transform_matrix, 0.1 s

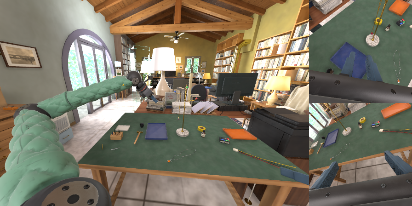R 581 -68 204, 50 73 -46, 72 -65 -24, 110. L 600 569 299, 69 -11 -72, -31 -94 -15, 26. Camera 121 70 490, 66 69 -29, 72 -69 0
right matrix: 0.475 0.724 0.501 0.581 0.216 -0.647 0.731 -0.068 0.853 -0.239 -0.464 0.204; gripper: 0.110
left matrix: 0.657 -0.310 0.687 0.600 -0.328 -0.938 -0.109 0.569 0.679 -0.153 -0.718 0.299; gripper: 0.026

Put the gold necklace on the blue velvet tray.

right matrix: 0.474 0.724 0.501 0.582 0.215 -0.647 0.732 -0.067 0.854 -0.240 -0.462 0.204
left matrix: 0.605 -0.327 0.726 0.644 -0.274 -0.942 -0.196 0.543 0.748 -0.081 -0.659 0.298
